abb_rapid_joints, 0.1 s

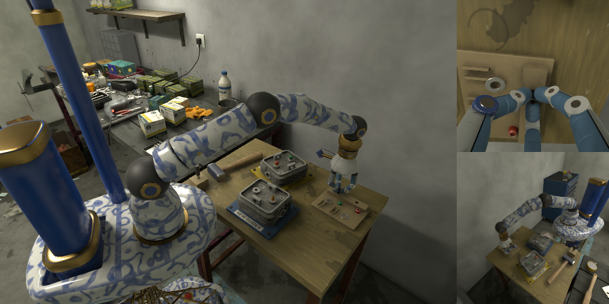R joints -2 62 -5 55 5 63 -3, 683 -5 47, 1 0 -100, 100 0 1, 6, tips 0 -10 147, 9 5 148, -11 6 148. Torso joints 544. Base. Camera 111 -560 708, 23 79 -56, 95 -31 -5
MoveAbsJ [-1.5,62.1,-4.7,54.5,4.9,62.8,-2.7], vmax, fine, tool0;
g_MoveTo 6.2;
Set_thumb [0.0,-10.2,147.2];
Set_index [9.2,5.2,148.1];
Set_middle [-11.1,6.1,147.8];
Set_torso [544.2];
Set_base [0.0,0.0,0.0];

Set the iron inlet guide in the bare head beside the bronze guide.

g_MoveTo 0.0;
Set_thumb [0.0,-5.8,144.2];
Set_index [1.2,0.7,142.5];
Set_middle [-2.6,2.1,142.7];
Set_base [0.2,0.1,0.0];
